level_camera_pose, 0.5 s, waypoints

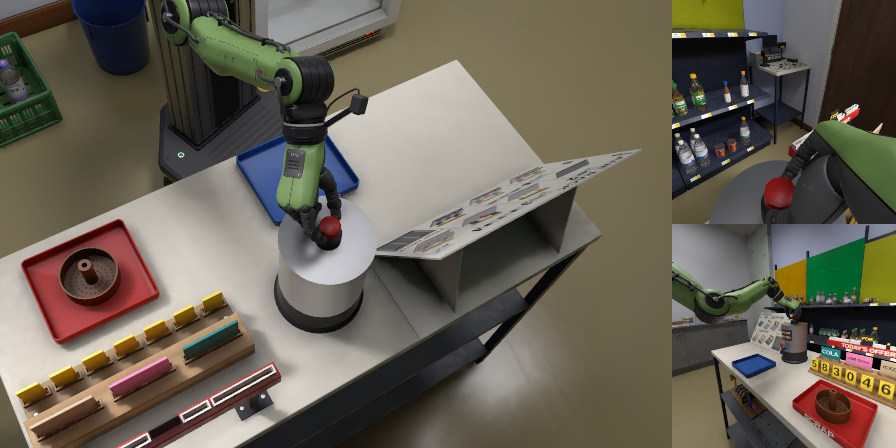R 73 946 505, 44 87 -23, -46 0 -89, 16, tips 15 26 124, 15 70 125, 7 45 63, -11 43 56. Base. Camera 2058, 8 88 47, 100 -9 0
R518737376544587477454500411016t500500500i500500500m500500500r500500500 B500500500

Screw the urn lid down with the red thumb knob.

R519736376486599495528499404021t500497500i500503500
